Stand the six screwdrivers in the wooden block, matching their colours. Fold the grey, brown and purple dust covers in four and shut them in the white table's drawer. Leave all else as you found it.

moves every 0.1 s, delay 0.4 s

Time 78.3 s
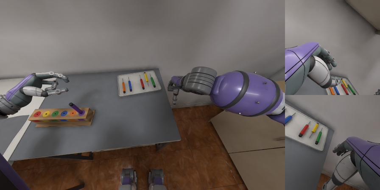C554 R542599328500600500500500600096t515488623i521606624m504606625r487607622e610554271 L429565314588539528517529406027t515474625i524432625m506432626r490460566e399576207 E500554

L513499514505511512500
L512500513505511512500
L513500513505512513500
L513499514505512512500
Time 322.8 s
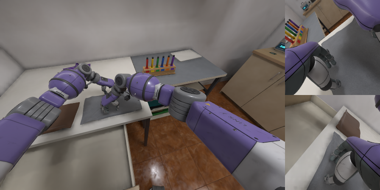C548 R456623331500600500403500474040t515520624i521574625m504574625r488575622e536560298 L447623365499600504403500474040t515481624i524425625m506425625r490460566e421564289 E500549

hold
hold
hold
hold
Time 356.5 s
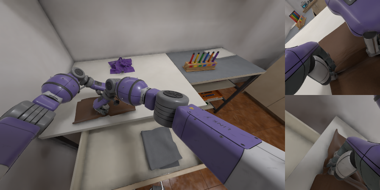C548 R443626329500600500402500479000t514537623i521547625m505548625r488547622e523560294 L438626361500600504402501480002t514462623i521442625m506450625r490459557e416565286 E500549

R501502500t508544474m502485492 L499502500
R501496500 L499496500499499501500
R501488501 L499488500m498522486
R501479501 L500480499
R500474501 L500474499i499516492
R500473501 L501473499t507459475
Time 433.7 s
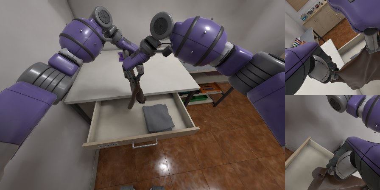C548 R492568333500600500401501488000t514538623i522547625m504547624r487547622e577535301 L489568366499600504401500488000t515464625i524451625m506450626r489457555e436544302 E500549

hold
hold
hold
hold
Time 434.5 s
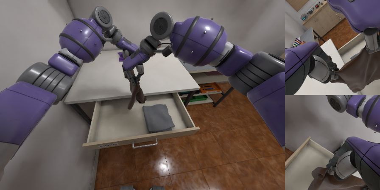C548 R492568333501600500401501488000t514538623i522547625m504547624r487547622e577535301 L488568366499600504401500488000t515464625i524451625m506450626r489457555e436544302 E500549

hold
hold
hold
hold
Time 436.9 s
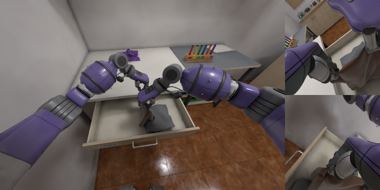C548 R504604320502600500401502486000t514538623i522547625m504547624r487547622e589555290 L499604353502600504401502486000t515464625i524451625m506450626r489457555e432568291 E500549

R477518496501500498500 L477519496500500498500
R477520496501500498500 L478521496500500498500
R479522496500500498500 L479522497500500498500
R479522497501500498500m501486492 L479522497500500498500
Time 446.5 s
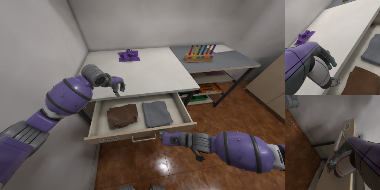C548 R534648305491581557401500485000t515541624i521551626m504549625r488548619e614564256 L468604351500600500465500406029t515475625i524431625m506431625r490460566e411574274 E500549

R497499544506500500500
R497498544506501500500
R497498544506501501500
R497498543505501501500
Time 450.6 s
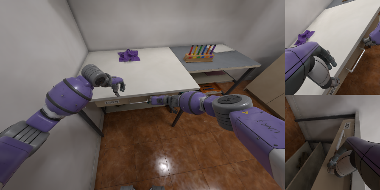C548 R525649371489567573401500485000t515542624i521551626m504549625r488546619e574564293 L468604351500600500465500406029t515475625i524431625m506431625r490460566e411574274 E500549

R501495490493506505500 L501500503
R500493485491509507500 L502501504
R501491483490512508500 L503501505500499500500
R500489485490513508500 L504500505
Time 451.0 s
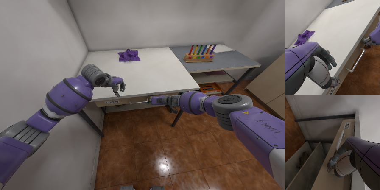C548 R525649370490569572401499487000t515542624i521551626m504549625r488549621e576564293 L468604351500600500465500406029t515475625i524431625m506431625r490460566e411574274 E500549

R498488488491514507500 L503500506
R497487490491514506500 L502501506
R498487491490514506500 L503501505
R498485493490515506500 L503501505500499500500
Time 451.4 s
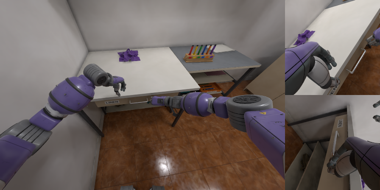C548 R525645364493577563401487504000t515542624i521551626m504549625r487551621e585561289 L469604353501600500466500406029t515475625i524431625m506431625r490460566e413575275 E500549

R498484494491515505500 L503501505
R499483495491514504500 L503501505
R500481496491515504500m500500499 L503500506
R501480498491515504500t501498500i500502500m500505500r500505501 L503500506500499500500
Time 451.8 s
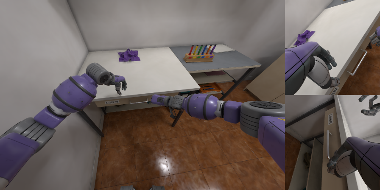C548 R524640359498585552406481529000t515542624i521551626m504549625r487551621e592563284 L470605356500600500467500406029t515475625i524431625m506431625r490460566e415574277 E500549

R501479499491515504500t500489501i500511501m500514502r500513501 L503501505
R501478499491516504500t500484501i500516501m500517501r500517500 L503501505
R502478500491515504500t500485500i500515499m500515500r500512499 L503501505
R503477501491515504500m500508499r500508499 L503501505501499500500
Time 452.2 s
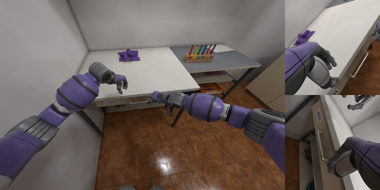C548 R524632357503592539416481551000t515541624i521552626m504551625r487552622e595566279 L472605358501600499467500405029t515475625i524431625m506431625r490460566e417574279 E500549

R504477503491516503500 L502501505
R505477504492516503500t500499500 L502501505
R505477505492515503500 L503501505
R505479508491515504500 L503501505500499500500
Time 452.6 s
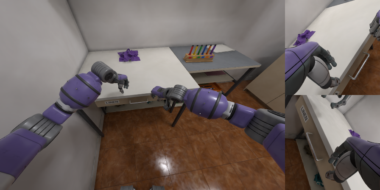C548 R525622356505597525432485572028t515525624i521568625m504568625r487568621e596564279 L473606360501600500468500405029t515475625i524431625m506431625r490460566e419574280 E500549

R505481510492515504500 L503500505
R504486511493514503500 L502501505
R503489512494511503500 L502501504
R501493510495508502500 L502501503
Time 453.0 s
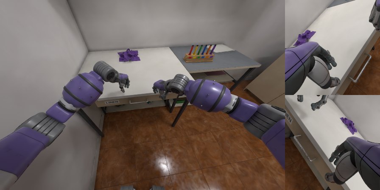C548 R528612358504599511452492587030t515524624i521569625m504569625r487570621e595562282 L474606362500600500469500405029t515475625i524431625m506431625r490460566e421574281 E500549

R501495508496506501500 L501500502500499501500
hold
R500499501 L501500501500500500500
L500500500
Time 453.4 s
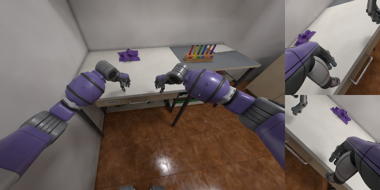C548 R529607362500600501468499595030t515524624i521569625m504569625r487570621e591560286 L475607364500600500469500405029t515475625i524431625m506431625r490460566e423574283 E500549

hold
hold
hold
hold
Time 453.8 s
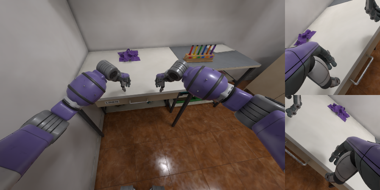C548 R529607364500600499471501596030t515524624i521569625m504569625r487570621e590559287 L475607365500600500470500405029t515475625i524431625m506431625r490460566e423574283 E500549

R500500499 L500500499
hold
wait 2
B502500500
B508500502
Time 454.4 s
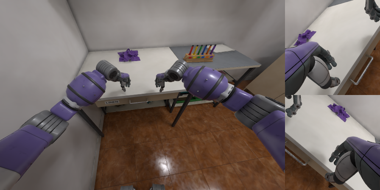C548 R529607363500600499471501596030t515524624i521569625m504569625r487570621e590559287 L475607364500600500470500405029t515475625i524431625m506431625r490460566e423574283 E500549

B517500504
B527501505
B536501506
B544501508
B550501510
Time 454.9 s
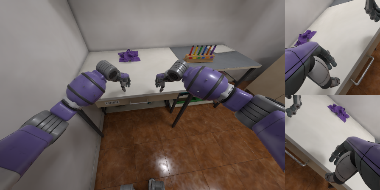C548 R529606364500600499471501596030t515524624i521569625m504569625r487570621e590560288 L475606365500600500470500405029t515475625i524431625m506431625r490460566e423574284 E500549

B556502511
B561502511
B565502512
B568502513
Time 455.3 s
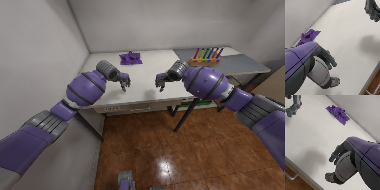C548 R529607363500600499471501596030t515524624i521569625m504569625r487570621e590559287 L475607364500600500470500405029t515475625i524431625m506431625r490460566e423574283 E500549

B570502514
B568502513
B568502513
B564502512
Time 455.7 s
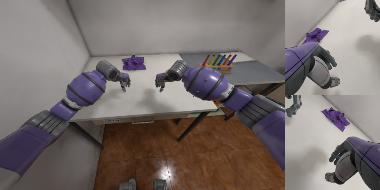C548 R529606363500600499471501596030t515524624i521569625m504569625r487570621e590559288 L475606364500600500470500405029t515475625i524431625m506431625r490460566e423574283 E500549

B560502511
B554502510
B550501510
B543501509
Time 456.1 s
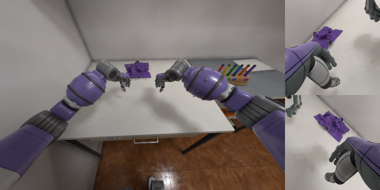C548 R529607363500600499471501596030t515524624i521569625m504569625r487570621e590559287 L475607364500600500470500405029t515475625i524431625m506431625r490460566e423574282 E500549

B535501507
B526501505
B517500503
B509500501
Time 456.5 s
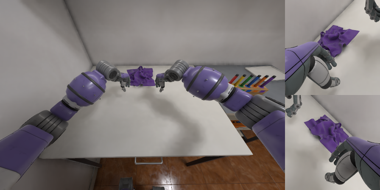C549 R529607363500600499471501596030t515524624i521569625m504569625r487570621e590559286 L475607364500600500470500405029t515475625i524431625m506431625r490460566e423574282 E500549

hold
L500499499
hold
hold
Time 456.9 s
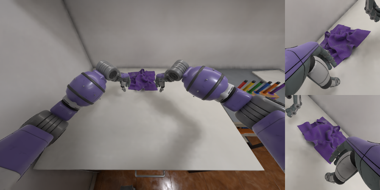C549 R529607363500600499471501596030t515524624i521569625m504569625r487570621e590559287 L475607364500600500470500405029t515475625i524431625m506431625r490460566e423574282 E500549

hold
R498503508 L501503508
R497506515 L503506516
R495509522 L505509524
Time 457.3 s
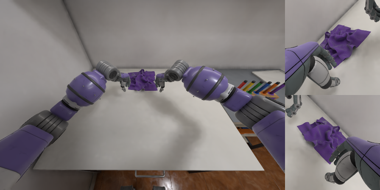C548 R529607363500600499471501596030t515524624i521569625m504569625r487570621e590559287 L475607364500600500470500405029t515475625i524431625m506431625r490460566e423574283 E500549

R494511528 L506511529
R494511530501500500500 L506511531
R494512528 L505512530
R495516525 L505516528
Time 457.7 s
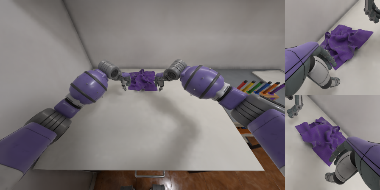C548 R528609369500600499471501596030t515524624i521569625m504569625r487570621e585560290 L476609371500600500470500405029t515475625i524431625m506431625r490460566e428573286 E500549

R497520521 L503520524
R499522514 L501522515
R499522507 L501522507
R500518502 L500518503
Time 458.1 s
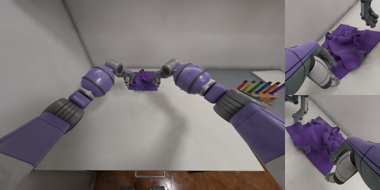C548 R525615382500600499470501596030t515524624i521569625m504569625r487570621e573560296 L479615384500600499470499405029t515475625i524431625m506431625r490460566e440568293 E500549

R500512501 L500513501
R500506500 L500507500
R500502500
hold
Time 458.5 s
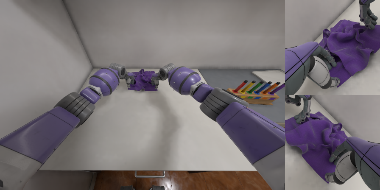C548 R525624385500600499471501596030t515524624i521569625m504569625r487570621e565562297 L479624388500600500470500405029t515475625i524431625m506431625r490460566e447566296 E500549

R500500500
hold
R500501500 L500502500
R500502500 L500503500
R500503500 L500503500
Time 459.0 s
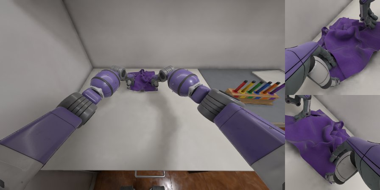C548 R525626386500600500471500596030t515524624i521569625m504569625r487570621e564562297 L479626388500600500470500405029t515475625i524431625m506431625r490460566e448566296 E500549

R500504500
L500504500i500499500
Rt500503500i500499500m500498500r500498500 Lt500496500i500503500m500502501
Rt500505500i500497500m500496500r500496500 Lt500493500i500505500m500504500
Rr500496500 Lm500505500
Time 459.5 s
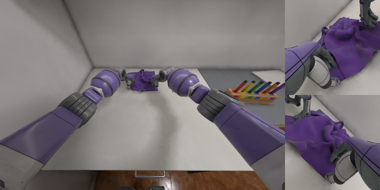C548 R525626386500600500471500596030t515524624i521569625m504569625r487570621e563562297 L479626388500600500470500405029t515475625i524431625m506431625r490460566e448566296 E500549

Rt500504500i500497500m500496500r500496500 Lt500494500i500505500m500505500
Rt501504500i500497500m500496500r500496500 Lt501494499i500505500m500504500
Rt501504500i500497500m500496500r500496500 L500503500t501493499i500505500m500505500
R500503500t501504500i500497500m500496500r500496500 Lt501494499i500505500m500505500
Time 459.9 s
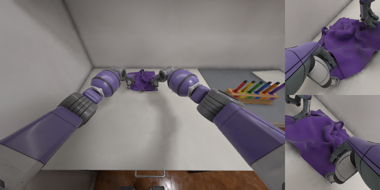C548 R525626386500600500471500596024t514527624i521567625m504566625r487567621e563562297 L479626388500600500470500405022t514472625i524435625m506435625r490460566e448566296 E500549

Rt500504500i500497500m500496500r500496500 Lt500496500i500505500m500504500
Rt500504500i500497500m500496500r500496500 L499504499t500496500i500505500m500504500
Rt500504500i500497500m500496500r500496500 Lt500496500i500506500m500504500
Rt500505500i500497500m500496500r500495500 Lt500495500i500506500m500504500
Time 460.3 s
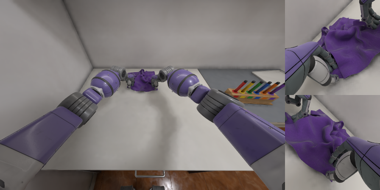C548 R525626386500600500471500596017t515530624i521563625m504561625r487562621e564562297 L479626388500600500470500405010t515466624i524441626m506441625r490460566e448566296 E500549

Rt500505500i500496500m500496500r500495500 Lt500495500i500507499m500505500
Rt500506500i500496500m500496500r500495500 Lt500494499i499507498m500505500
Rt500506500i500496500m500495500r500495500 Lt500495500i499503499m500505500
Rt501506499i500496500m500495500r500495500 Lt500497499
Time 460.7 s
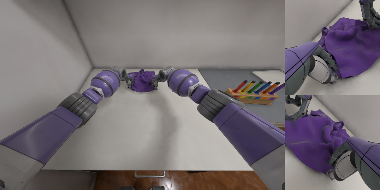C548 R525626386500600500471500596010t515534625i521560625m504557625r487557621e564562297 L479626388500600501470501405002t515463625i524446626m506446625r490460566e448566296 E500549

Rt501507499i500495500m500495500r500495500 Lt502479492i496511496m499508495r500500499
Rt501503499i500495500m500494500 L500504499t505462481i494520491m498516489r500500497
Ri500494499 Lt508451470i492526487m497522485
Ri499493499m501499499 Lt508452470r500500497
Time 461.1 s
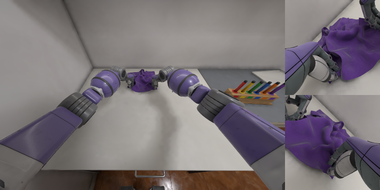C548 R525626386500600500471500596002t514537625i521556625m504552626r487551622e564562297 L479626389500600501470501405000t515463626i525447626m507448626r490460566e448566296 E500549

Rt500505499i499496499m501498499 L499504500r500500497
Rt502522492i498490496m501493497
Rt505538481i498481490m501488493 Li492525487r500500497
Rt507548470i498474484m502484490 Lr500500497
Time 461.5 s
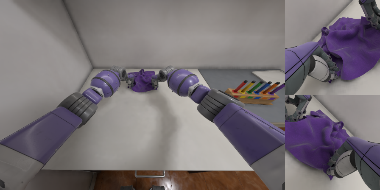C548 R525626386500600500471500596000t515536625i522552626m504549626r487547622e564562297 L479626388500600500470500405000t514461625i524449626m507449625r490460563e448566296 E500549

Ri498474485 Lt508452470
L500503500r500499498
Rm502486492 Lr500499498
Rt507544472
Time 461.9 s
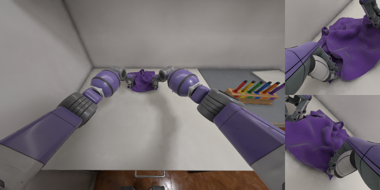C548 R525626386500600500471500596000t515539625i521551625m504548625r487547622e564562297 L479626388500600500470500405000t515461625i524449626m507449625r490460559e448566296 E500549

Ri497472485 Lr500499499
hold
Lr499498499
R501501499 L499500499
